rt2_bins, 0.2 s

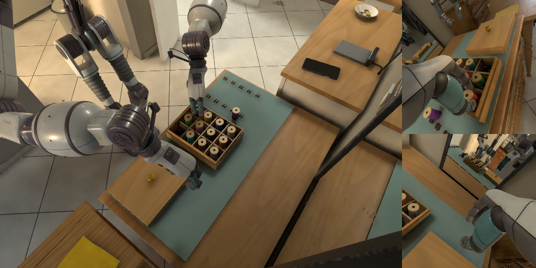R 797 -295 182, -1 0 -100, 98 17 -1, 42, tips 21 27 153, 30 89 154, 6 89 154. L 616 -1 79, 3 -3 -100, -70 71 -4, 23, tips 21 -36 153, 30 -79 155, 6 -80 155. Camera 1025 -485 899, -32 41 -85, 79 61 -1

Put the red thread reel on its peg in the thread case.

0 128 128 128 128 128 128 164 128 128 128 128 128 128 128 128 128 128 128 127 128 128 128 236 128 128 128 128 128 128 128 128 128
